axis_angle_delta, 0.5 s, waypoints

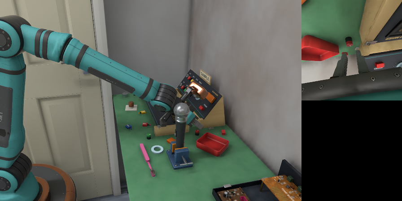R 864 116 53, 64 33 -69, -46 89 0, 23. Camera 730 -729 571, -7 90 -44, 100 7 -1

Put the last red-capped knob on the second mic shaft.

position: 0.0 0.0 -3.1; rotation: -0.02 0.09 1.00 0.5
